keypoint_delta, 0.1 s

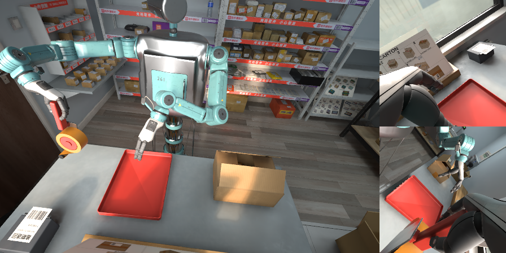R -489 451 548, -4 98 -19, 98 0 -21, 17, tips 16 32 124, 20 63 125, 4 65 125. L -159 553 490, -26 96 2, 21 4 98, 96, tips 15 9 124, 21 -102 125, 4 -103 126. Base. Camera 797, 4 66 75, 100 -6 0

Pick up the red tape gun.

R500489500516500497486500503t501518494i500487496m500493497 L500500500t499501500i500500500m500500500 B500500500
